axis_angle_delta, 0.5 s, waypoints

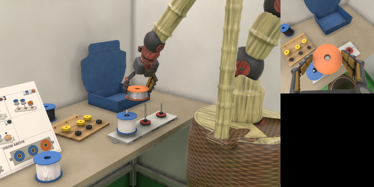R 487 90 201, 54 -16 -83, -30 -96 -1, 102. Base. Camera -512 947 596, 72 -63 -30, -66 -76 1

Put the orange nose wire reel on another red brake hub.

position: 2.0 -16.0 -2.0; rotation: -0.03 0.00 -1.00 19.9; gripper: 9.1
base: 0.0 0.0 0.0
